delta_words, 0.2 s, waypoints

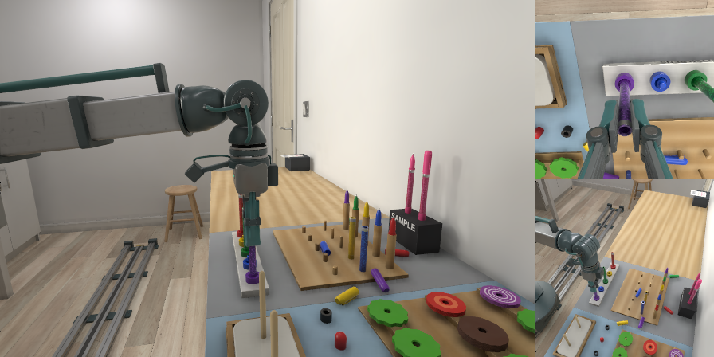R -33 216 500, 0 100 0, -18 0 98, 11. Base. Camera 1141, 0 22 98, 100 2 0

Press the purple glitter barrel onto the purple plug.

R up 1 tipaway 0 open 12
